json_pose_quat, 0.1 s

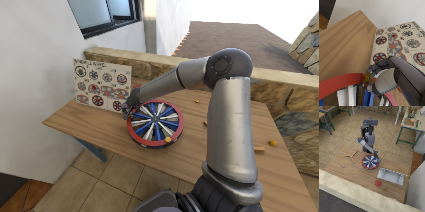R 525 -49 90, -2 0 -100, 89 46 -1, 17, tips 11 23 104, 20 53 104, 5 53 105, -8 35 47. Base. Head -26 46. Camera 124 -39 539, 63 -30 -72, -43 -90 0
{"arm": {"position": [0.525, -0.049, 0.090], "rotation": [0.008, -0.521, -0.853, 0.003], "gripper": 0.017, "thumb": [0.011, 0.023, 0.104], "index": [0.020, 0.053, 0.104], "middle": [0.005, 0.053, 0.105], "ring": [-0.008, 0.035, 0.047]}, "base": [0.000, 0.000, 0.000], "head": [-0.448, 0.798]}

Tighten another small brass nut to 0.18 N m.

{"arm": {"position": [0.526, -0.049, 0.091], "rotation": [0.005, -0.715, -0.699, 0.000], "gripper": 0.003, "thumb": [0.017, 0.040, 0.099], "index": [0.019, 0.046, 0.102], "middle": [0.005, 0.048, 0.103], "ring": [-0.009, 0.036, 0.047]}, "head": [-0.447, 0.798]}
